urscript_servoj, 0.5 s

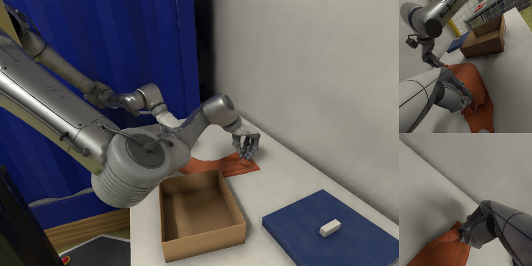R joints 30 39 -45 91 18 -64 59, 689 -279 47, -1 0 -100, 99 -14 -1, 0, tips 17 42 134, 25 54 136, 9 55 136, -11 52 132. L joints 33 20 -64 106 30 -62 13, 497 -80 46, 0 0 -100, -43 90 0, 0, tips 18 -49 133, 26 -58 137, 3 -52 136, -11 -51 131. Torso joints 850. Base. Camera 251 -740 456, 44 78 -45, 85 -52 -6
servoj([0.5183, 0.6843, -0.7920, 1.5903, 0.3084, -1.1176, 1.0319]) # right
rq_move(255) # right
set_thumb([0.017, 0.042, 0.134]) # right
set_index([0.025, 0.054, 0.136]) # right
set_middle([0.009, 0.055, 0.136]) # right
set_ring([-0.011, 0.052, 0.132]) # right
servoj([0.5753, 0.3573, -1.1113, 1.8535, 0.5314, -1.0872, 0.2312]) # left
rq_move(255) # left
set_thumb([0.018, -0.049, 0.133]) # left
set_index([0.026, -0.058, 0.137]) # left
set_middle([0.003, -0.052, 0.136]) # left
set_ring([-0.011, -0.051, 0.131]) # left
set_torso([0.850])
set_base([0.000, 0.000, 0.0000])

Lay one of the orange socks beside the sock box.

servoj([0.5285, 0.6592, -0.8204, 1.4817, 0.2920, -1.0257, 1.0350]) # right
set_thumb([0.016, 0.041, 0.132]) # right
set_index([0.025, 0.063, 0.135]) # right
set_middle([0.007, 0.065, 0.135]) # right
set_ring([-0.011, 0.071, 0.133]) # right
servoj([0.5346, 0.3700, -1.1262, 1.8213, 0.5085, -1.0288, 0.2051]) # left
set_thumb([0.016, -0.041, 0.132]) # left
set_index([0.025, -0.064, 0.136]) # left
set_middle([0.006, -0.065, 0.135]) # left
set_ring([-0.011, -0.068, 0.132]) # left
set_base([0.000, 0.000, -0.0003])
